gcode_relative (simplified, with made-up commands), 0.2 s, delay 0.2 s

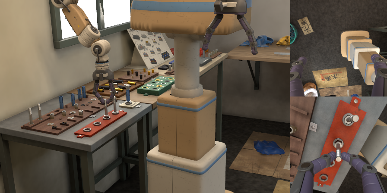R 57 -375 86, -1 1 -100, -43 90 2, 6, tips 0 -12 145, 0 11 146. L 294 285 415, 0 0 -100, 0 -100 0, 126, tips 0 75 146, 0 -74 147. Base. Camera 1383 713 641, -79 -53 -30, -54 84 -3

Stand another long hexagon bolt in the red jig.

T1 G91 G1 X0.0 Y-0.2 Z-3.1 A0.0 B0.0 C0.0 S0.0
